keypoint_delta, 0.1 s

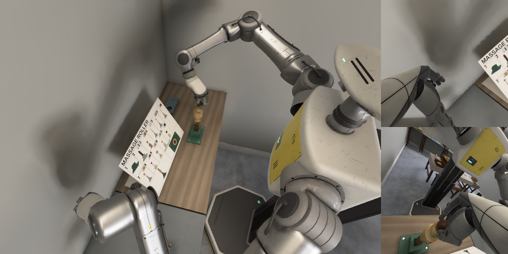R 72 691 680, 1 100 1, 66 1 -75, 22, tips 15 31 134, 26 68 136, 6 70 135, -11 45 62. L -243 642 145, 0 100 0, 92 0 -40, 104, tips 9 10 133, 25 -112 135, 7 -113 135, -11 -113 131. Base. Camera 982, 3 80 60, 100 -4 0

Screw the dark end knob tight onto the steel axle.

R500500502521500491478499501t501513497i498493498m500495498r500501498 L500500500500500500500500500 B500500500
